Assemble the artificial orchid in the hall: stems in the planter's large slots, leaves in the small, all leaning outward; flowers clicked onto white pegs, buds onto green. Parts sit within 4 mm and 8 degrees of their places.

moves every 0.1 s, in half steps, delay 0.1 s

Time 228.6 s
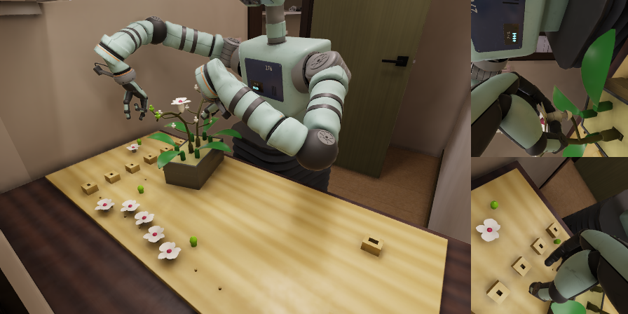C530 R417573451483592465559538571017t513519605i512561605m506536562e426514519 L479571441448579532451503413005t513478590i516458591m505463554e545567377

L502486501
L502490501
hold
hold
hold
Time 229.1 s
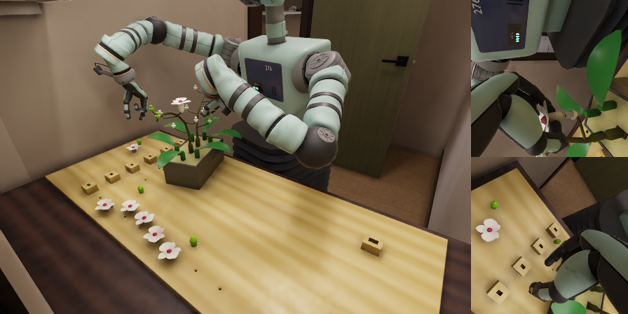C530 R417573451483592465559538571017t513519605i512561605m506536562e426514519 L479569441448579532451503413005t514479590i516458591m505463554e544565377

L504498499502500508500
L507500496504500513500
L507502496
L504504501
L499504504500502500500
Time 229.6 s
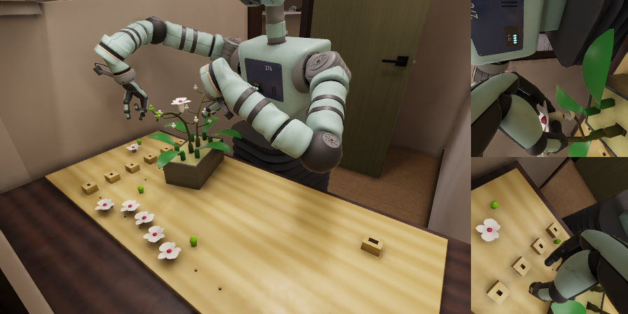C530 R418573451483592465559538571017t513519605i512561605m506536562e426514519 L480569440443575533451502413005t514479590i516458591m505463554e547568377

L498502507t499498499
L500500506
L500500506
L501502504
L502504499
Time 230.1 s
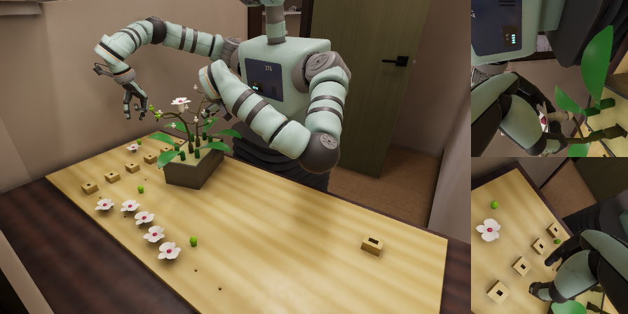C530 R417573451483592465559538571017t513519605i512561605m506536562e426514519 L479570442444575534450502413005t513478591i516458591m505463554e546569378

hold
hold
hold
L501494502
L502490501
